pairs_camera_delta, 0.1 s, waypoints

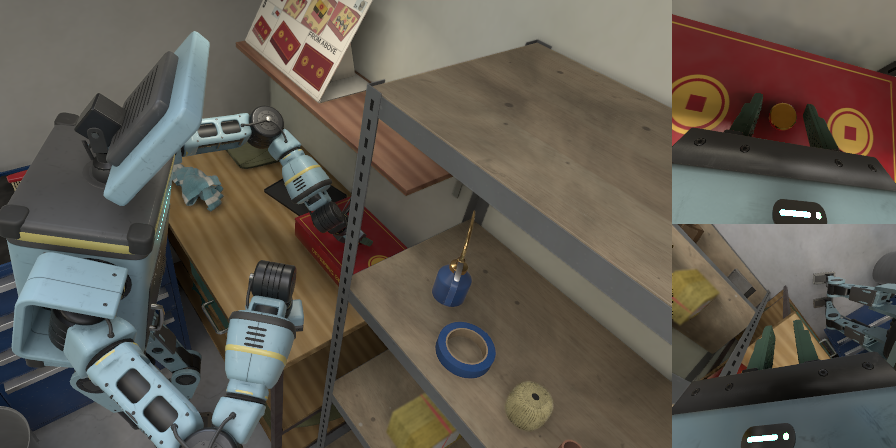R -130 256 1040, -8 73 68, -98 5 -18, 26. L 84 39 1549, 52 28 81, 57 59 -57, 55. Base. Camera 1182, 9 -73 -68

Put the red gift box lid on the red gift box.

R: position x=+0 y=+0 z=+0 rotation rx=+0.1 ry=+0.0 rz=+0.1 | L: position x=-4 y=-4 z=-11 rotation rx=+0.5 ry=-0.2 rz=-0.1 | base forward=+0 left=+0 turn_left=+0.0
